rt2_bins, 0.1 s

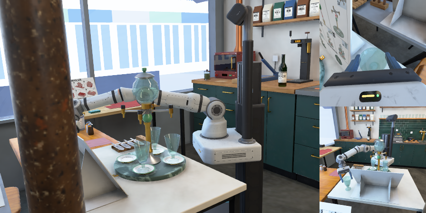R 872 176 126, 23 73 -65, 95 -30 0, 74. Base. Camera 496 1560 557, -8 -98 -20, -99 9 -5

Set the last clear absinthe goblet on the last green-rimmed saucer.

0 124 117 136 128 128 132 105 128 128 128
